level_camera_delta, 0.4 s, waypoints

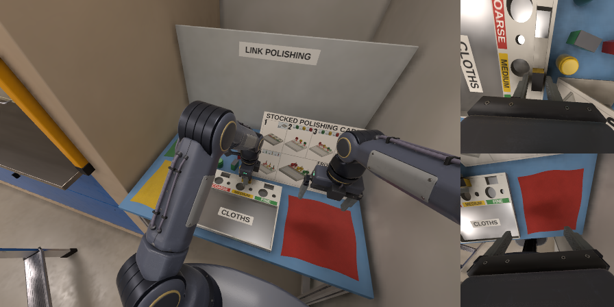R 271 495 278, 0 100 1, 95 0 -32, 110. L 73 668 482, 0 100 0, 32 0 95, 34. Base. Camera 718, 0 73 69, 100 0 0

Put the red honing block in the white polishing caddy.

R500500500 L497462506500503499500
